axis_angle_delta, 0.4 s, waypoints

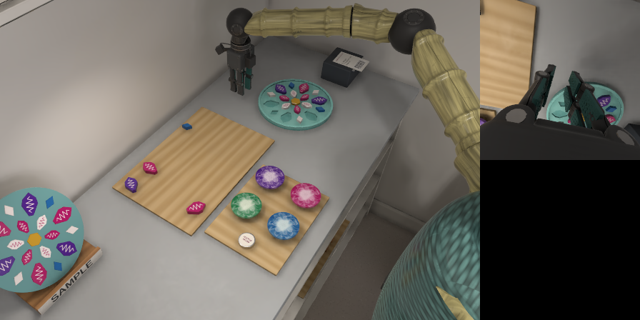R 924 -348 902, -1 0 -100, 8 -100 0, 28. Base. Camera 142 542 1823, 45 -51 -74, -75 -66 0

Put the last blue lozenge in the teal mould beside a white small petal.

position: 4.2 14.3 -0.4; rotation: 0.01 0.01 1.00 18.7
base: 0.0 0.0 0.0
